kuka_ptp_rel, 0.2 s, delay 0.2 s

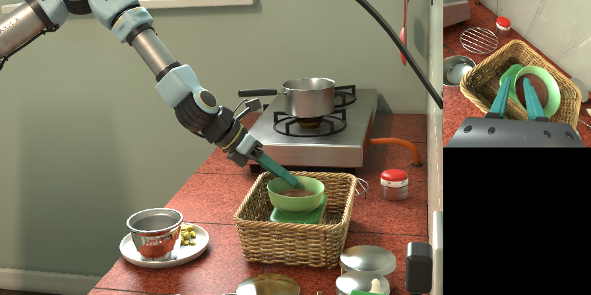R joints 47 55 -35 99 134 26 46, 392 -821 118, 25 -69 -68, -82 -53 23, 28. Torso joints 732. Camera -880 -1079 627, 91 28 -32, 28 -96 -7

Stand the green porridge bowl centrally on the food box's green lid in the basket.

PTP_REL {A1 -0.22, A2 -0.48, A3 -0.22, A4 0.68, A5 0.03, A6 0.18, A7 -0.19}
GRIP(27.8)
